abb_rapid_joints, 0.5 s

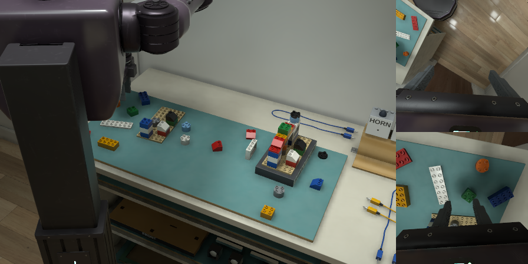R joints 86 22 -112 89 -66 -3 -98, 472 -86 109, 0 0 -100, 96 -28 0, 42. L joints -12 138 20 106 -76 45 126, 434 354 455, 0 0 -100, 0 100 0, 110. Torso joints 835. Base. Camera -922 -262 991, 80 -5 -60, -5 -100 1
T_ROB_R: MoveAbsJ [86.4,22.5,-112.1,88.9,-66.5,-3.0,-97.6], vmax, fine, tool0;
T_ROB_R: g_MoveTo 42.5;
T_ROB_L: MoveAbsJ [-11.7,138.1,19.8,106.3,-75.6,45.0,126.1], vmax, fine, tool0;
T_ROB_L: g_MoveTo 110.0;
Set_torso [834.9];
Set_base [0.0,0.0,0.0];

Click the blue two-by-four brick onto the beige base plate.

T_ROB_R: MoveAbsJ [87.4,23.2,-110.9,88.0,-68.1,-1.8,-95.0], vmax, fine, tool0;
Set_base [-0.2,0.0,0.0];
